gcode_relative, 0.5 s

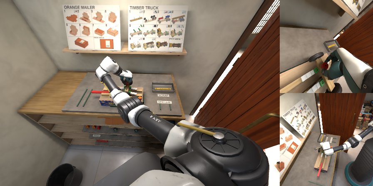R 614 -283 187, 0 0 -100, -2 -100 0, 11, tips 14 29 124, 15 66 125, 6 44 65, -10 41 58, -22 42 52. Base. Head -33 46. Camera 62 -46 689, 58 -37 -72, -54 -84 0

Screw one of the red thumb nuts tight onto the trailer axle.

G91 G1 X0.2 Y-0.5 Z0.4 A0.3 B-0.1 C41.1 S16.3
M100 (thumb) -0.4 -2.6 0.1
M100 (index) 0.0 1.8 0.0
M100 (middle) 0.0 0.0 5.9
M100 (ring) 0.1 0.0 4.0
M100 (little) -0.3 -1.3 2.1
